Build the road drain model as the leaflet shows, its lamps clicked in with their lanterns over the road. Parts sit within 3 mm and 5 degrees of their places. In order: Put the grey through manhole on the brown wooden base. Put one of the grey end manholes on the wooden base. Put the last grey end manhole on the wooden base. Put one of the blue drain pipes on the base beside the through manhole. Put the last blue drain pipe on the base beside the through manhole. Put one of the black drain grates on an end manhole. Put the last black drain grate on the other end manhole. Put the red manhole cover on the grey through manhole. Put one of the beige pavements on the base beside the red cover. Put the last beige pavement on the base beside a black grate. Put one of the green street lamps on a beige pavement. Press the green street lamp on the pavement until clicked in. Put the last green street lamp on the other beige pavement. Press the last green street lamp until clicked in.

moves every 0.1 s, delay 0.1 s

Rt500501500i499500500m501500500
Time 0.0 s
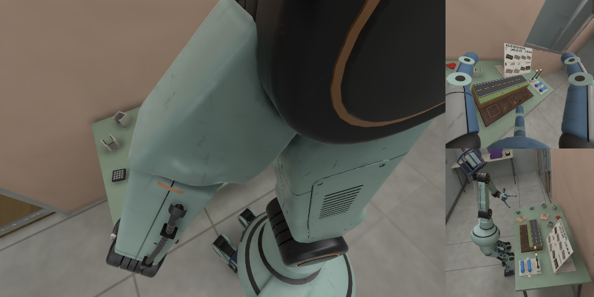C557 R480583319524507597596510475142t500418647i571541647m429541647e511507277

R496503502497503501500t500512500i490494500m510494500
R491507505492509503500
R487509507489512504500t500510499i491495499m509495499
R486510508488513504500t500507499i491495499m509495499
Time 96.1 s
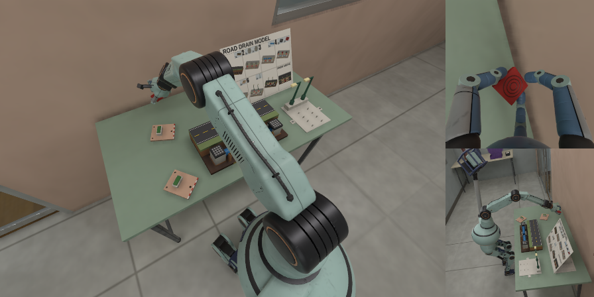C557 R409648432444570544527465590041t500467647i515509642m471520646e487563340

R485483456499505500500
R496490450499505500500
R504494450499505499500
R509496450499504499500
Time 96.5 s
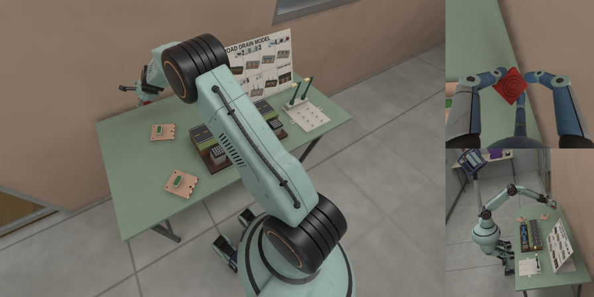C557 R403640412448570548534465587042t500467647i515509642m471520646e484545326

R512498449499505499500
R516500450499505500500
R518500451499505499500
R518501450499505499500
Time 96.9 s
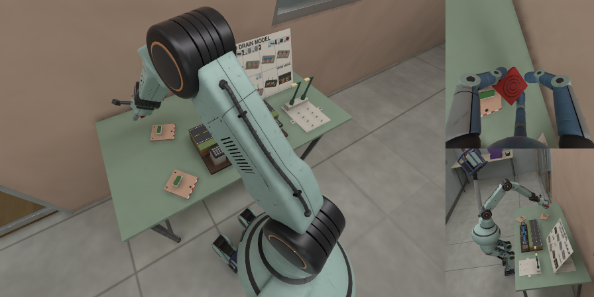C557 R408639390452571551541466585042t500467647i515509642m471520646e487532314

R518502451499505500500
R518502451499505500500
R518501452499505499500
R518502452499505499500
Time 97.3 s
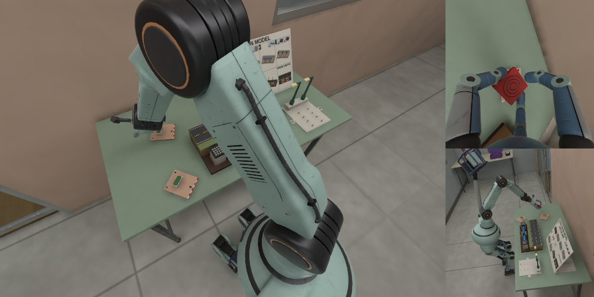C557 R416639368455571554547467582042t500467647i515509642m471520646e490524304

R517502452499505499500
R514503455499504499500
R511503458499504500500
R508503466499504500500
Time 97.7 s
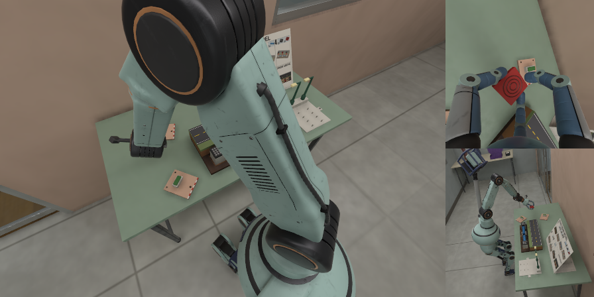C557 R422639350459572556551467579042t500467647i515509642m471520646e492520297

R505502476
R503501487500501499500m509484495
R501501496
hold
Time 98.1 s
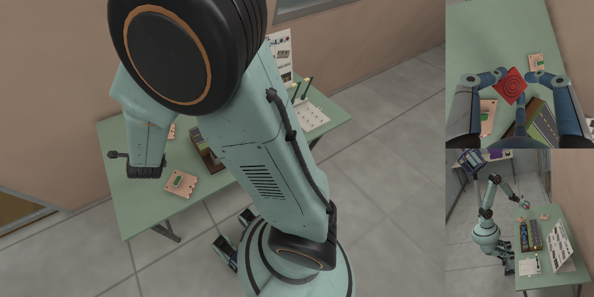C557 R425640339461572558554467577042t500467647i515509642m470519646e492519293

hold
hold
B499498500
B498495500
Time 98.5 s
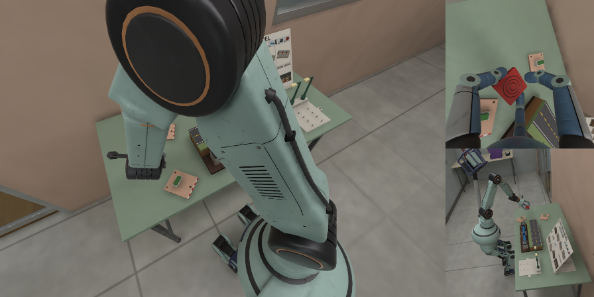C557 R425640339461572558554467577042t500467647i515509642m469519646e491519293

B498492500
B498488500
B497485500
B496482500
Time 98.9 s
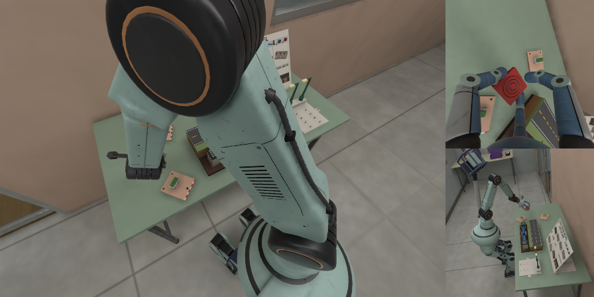C557 R425640339461572558554467577042t500467647i515509642m469519646e492519293

B495479500
B494476500
Rm512485495 B494474500
B493472500
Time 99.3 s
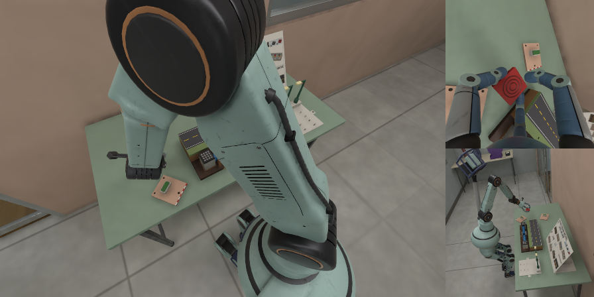C557 R425640339461572558554467577042t500467647i515509642m469519646e491519293

B493470500
B492467500
B492465500
B492464500
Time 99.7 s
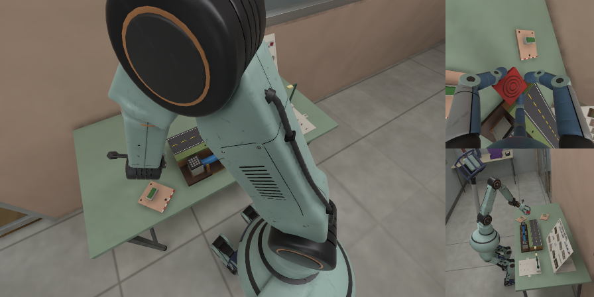C557 R425640339461572558554467577042t500467647i515509642m469519646e490519292

B491463501
B491462501
B491461500
B491461500
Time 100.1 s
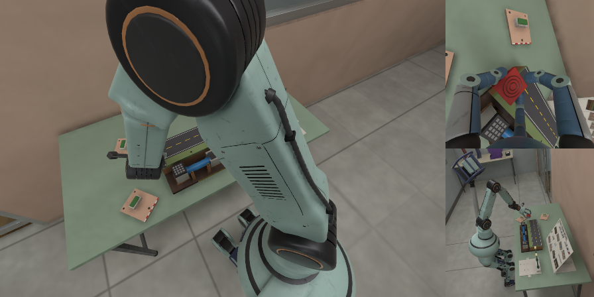C557 R425640339461572558554467577042t500467647i515509642m469519646e489519292

B491461500
B491462500
B491463500
B491464500
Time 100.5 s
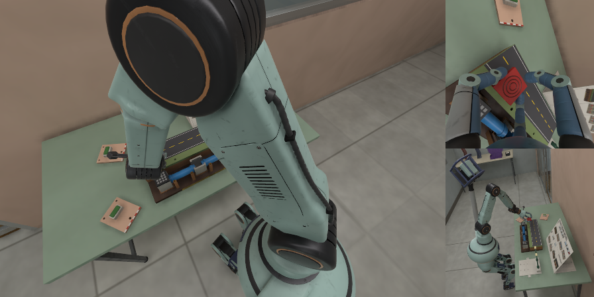C557 R425640339461572558554467577042t500467647i515509642m469519646e491519293

B492465500
B493466500
B493468500
B493470500
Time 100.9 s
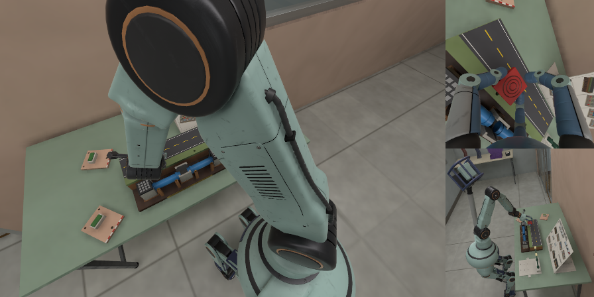C557 R425640339461572558554467577042t500467647i515509642m469519646e490519292

B493472500
B494475500
B495478500
B495481500
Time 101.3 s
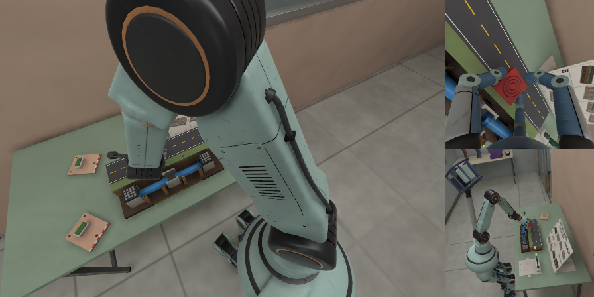C557 R425640339461572557554467577042t500467647i515509642m469519646e490519292

B496483500
B497486500
B498490500
B498493500
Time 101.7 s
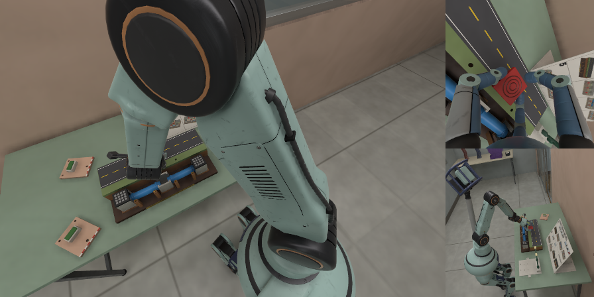C557 R425640339461572557554468577042t500467647i515509642m469519646e491519293

R499500499 B499496500
hold
hold
hold
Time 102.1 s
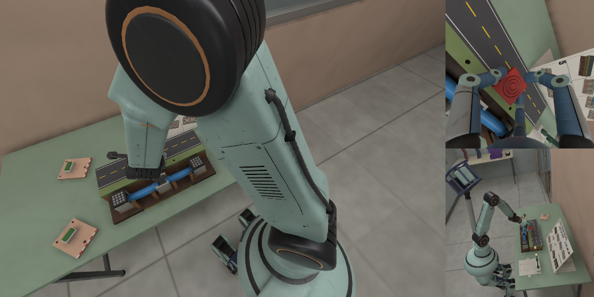C557 R425640339461572557554467577042t500467647i515509642m469519646e491519293

hold
hold
R506501492500501500500
R513502483500502500500
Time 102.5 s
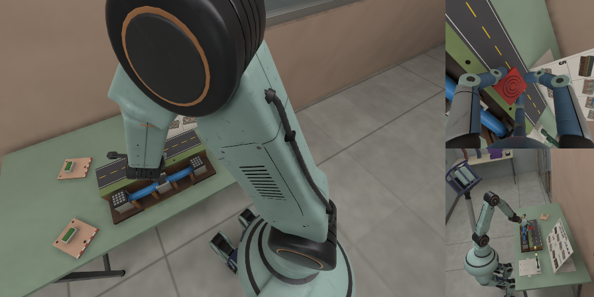C557 R425640338461572558555467577042t500467647i515509642m469519646e491519293

R518501476501502500500
R521502471501503500500
R521507472500503500500
R518511477500503500500
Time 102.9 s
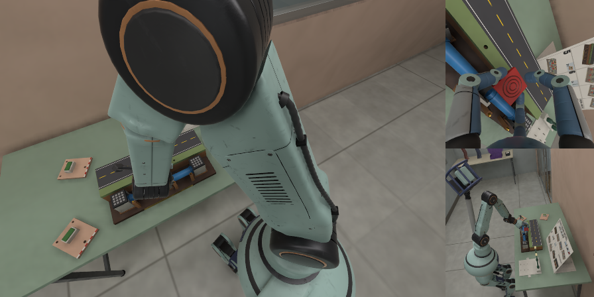C557 R435642326464572560558467575042t500467647i515509642m469519646e492517288

R510515487m513486495
R503517495
R500511499
R500504500
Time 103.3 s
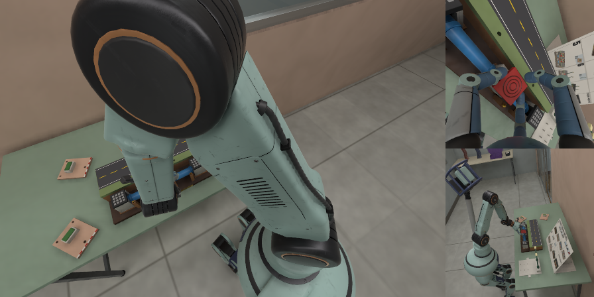C557 R438648323465572560559467574042t500467647i515509642m469519646e488519287

hold
hold
hold
R499501500500499499500
R499502499
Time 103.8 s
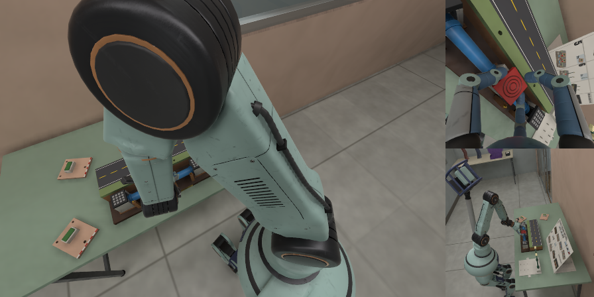C557 R437648323465572560558467574042t500467647i515509642m469519646e487520287

R498503498500499498500
R497503498
R496503499499499499500
R497503499499498499500
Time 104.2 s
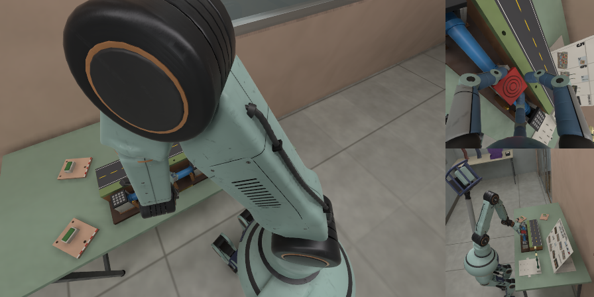C557 R436649322466573559557466575042t500467647i515509642m469519646e485521287

R499504499
R500504500
R500504500
R500505500
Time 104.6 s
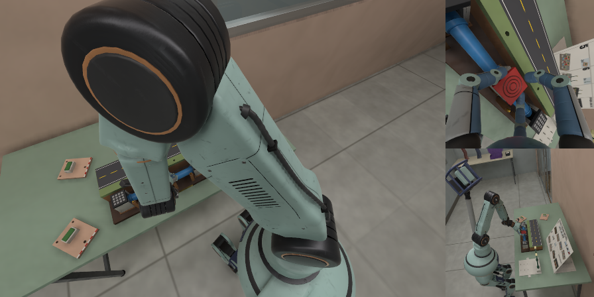C557 R436651322465573559555466576042t500467647i515509642m470519646e484522288

R500505500
R500504500
R500502500
hold
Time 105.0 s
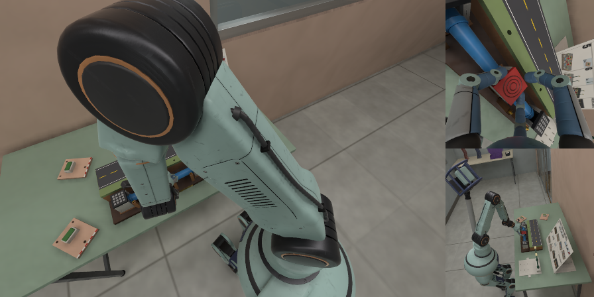C557 R436653322465573559556466576042t500467646i515509642m470519646e482523288

hold
R500501500500500499500t500506498m506493498
Rt500501500m500500501
Rt500498500i502501500m498501500
Rt500496500i504502500m496501500
Rt500491500i514508503m492503500
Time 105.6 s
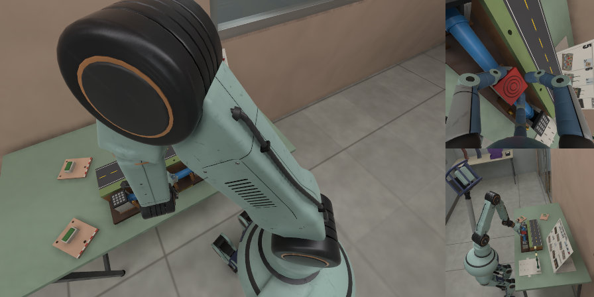C557 R436653322466573559555465576046t500465647i517510642m468521647e482523288

Rt500491500i515509504m493502500
Rt500496500i514508503m498500500
Ri508505502m501498500
Ri505503501m502498500
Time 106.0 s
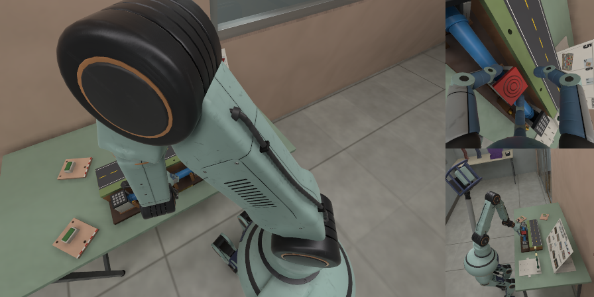C557 R436653322466573559555465576066t500457647i532518646m462523647e482523288

Rt500501500
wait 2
R500487500500499500500
R499475499499497500500
R492474495496492499500i501500500
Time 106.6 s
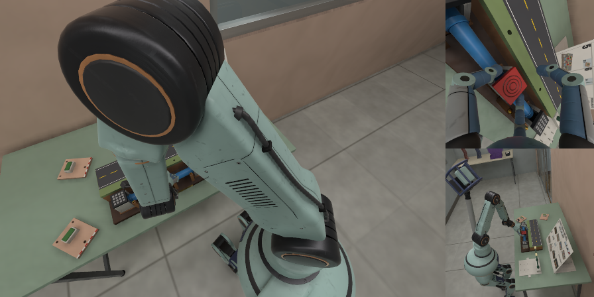C557 R436649321465574558554465576067t500458647i535520646m464521647e488519287

R483479491493486498500t500506500i495497500m505497500
R478485489493483498500t500512500i490494500m511494500
R476490488493483497500t500512500m510494500
R476494487494483497500t500504499i495497499m505497498
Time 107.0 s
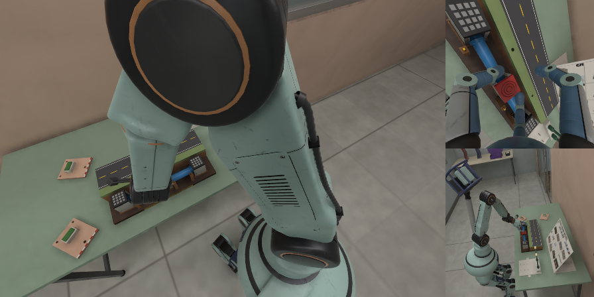C557 R428641317457579543536471589051t500467647i529517646m470517647e497514287

R476496487494482498500t500503500i497498500m503498500
R477497488494482498500t500504499i496498499m505497499
R477498489495482498500t500502501i499500501m501499501
R477499488496482498500t500503499i495497499m504497499
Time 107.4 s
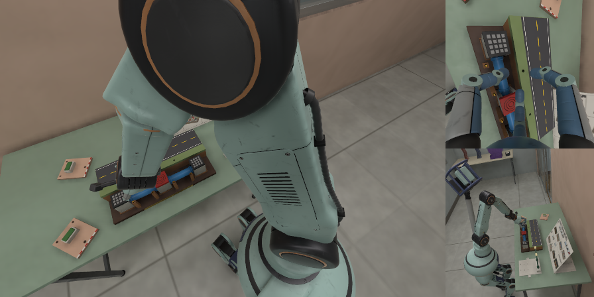C557 R417640311451584524510478597039t500472646i524514646m476514646e496515288

R477499488496482499500t500499500i501500500m499501500
R478499489496482499500t500499500i501501500
R479500489496482500500
R477500488496481501500
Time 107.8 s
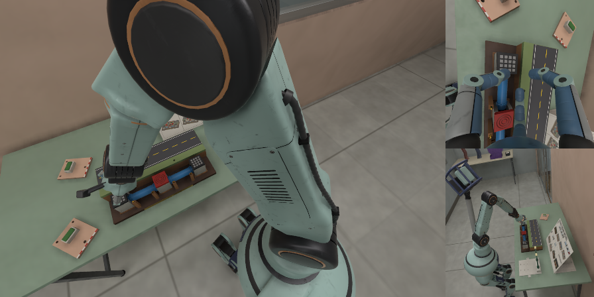C557 R408640305449586506482483597040t500472646i524514646m476514646e492518291

R477501488496481502500
R478501489496481502500
R479501490496482502500
R479502490496482503500
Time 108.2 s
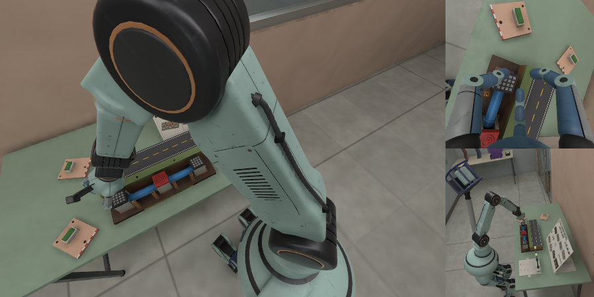C557 R399640300448585488459487590041t500472646i524514646m476515646e487521293

R479503490497482503500
R480504490497482504500
R480504490497482505500
R480504490497482505500
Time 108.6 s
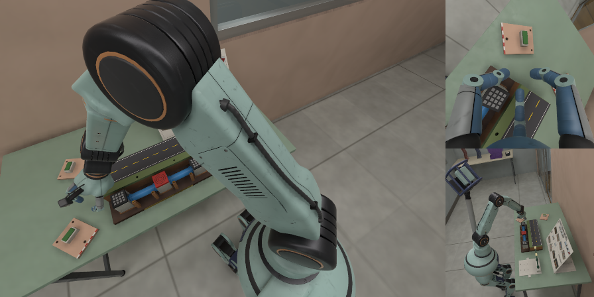C557 R389642294451581468434489574041t500472646i524514646m475515646e478530297

R481505490497482505500
R482506490497483506500
R481506490497483507500
R481506491497483507500
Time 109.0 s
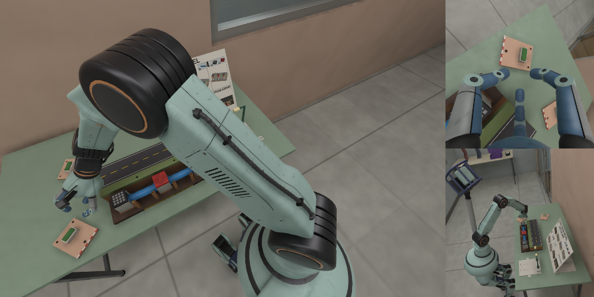C557 R382644290455577454419486557041t500472646i524515646m475515646e472537299

R482507491497483508500
R483508491497483508500
R483508491497484509500
R484509491497484509500
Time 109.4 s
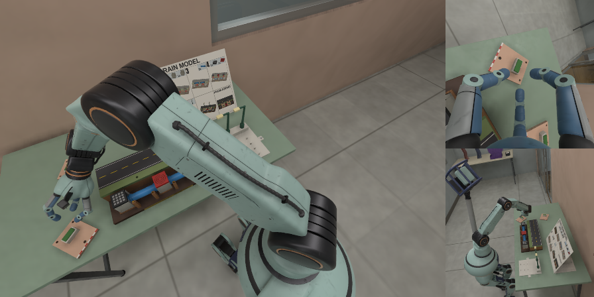C557 R375647285461570440409478534041t500472646i524515646m475515646e464548302

R485510491498484509500
R486513491498484510500
R488514492497486510500
R492517493498490507500
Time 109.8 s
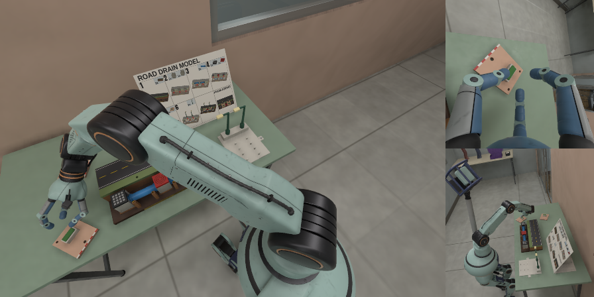C557 R368651281468563429407466512041t500472646i524515646m476515646e457562303

R495518494499494504500
R497511496499497502500
R499504498
hold
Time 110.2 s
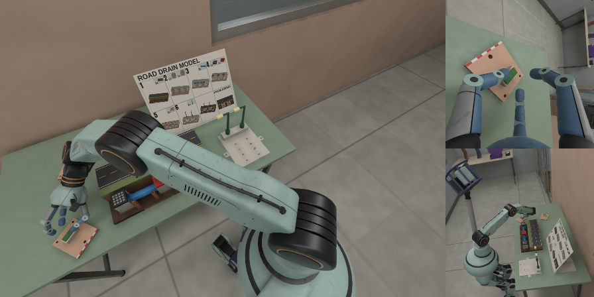C557 R366657278472559424408460502041t500472646i524515646m476515646e453573303

hold
R499504498
R498508496
R498511494
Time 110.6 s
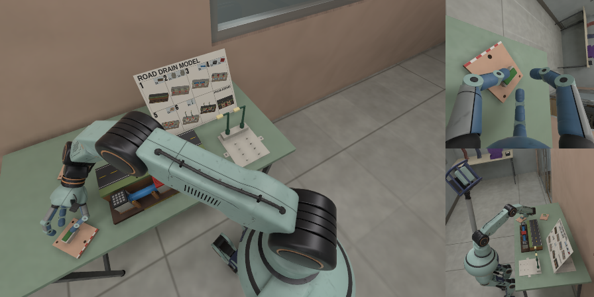C557 R365659277472559424409460502041t500472646i524515646m476515646e452575302

R498512493
R498513493500501500500
R498513494
R498511496
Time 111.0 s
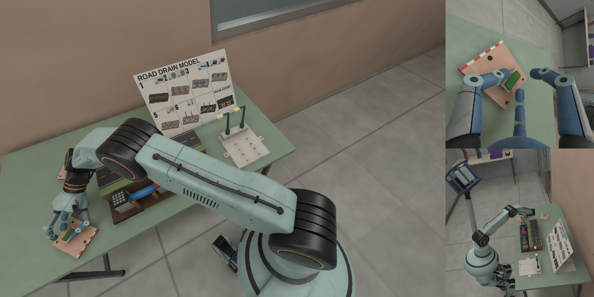C557 R365663275472559424408460503041t500472646i524515646m476515646e452577301

R498509497
R499505498
R500501499
Rt500505500i496497500m504497500
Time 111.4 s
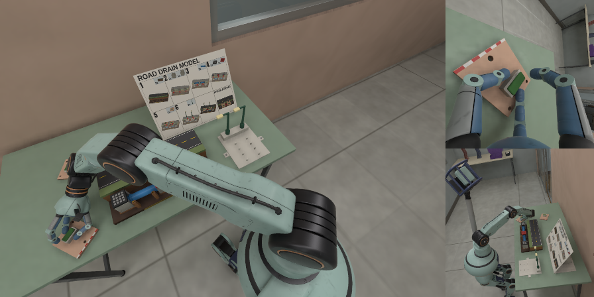C557 R364667273472559424408460503040t500472646i524515646m476515646e451580301

Rt500511500i491494500m509494500
Rt500511500i491494500m509494500
Rt500505500i496497500m505497500
Rt500501498i498499498m503497497
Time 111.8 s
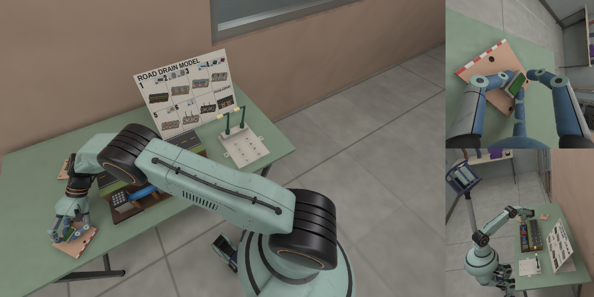C557 R364667273472559424408460503026t500480647i518510646m481511647e451580301

Rt500504496i495497496m508494494
Rt500508495i492496494m511492493
Ri493496496
Rt500510497i494497498m511492495
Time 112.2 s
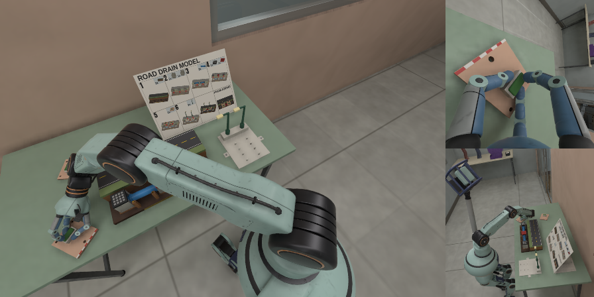C557 R364667273472559424408460503019t500480645i511506642m483511645e451580301

Rm510491495
hold
R500498501t500509496i497497498m511490494
R501487502500502500500t500506497i500499500m507492496
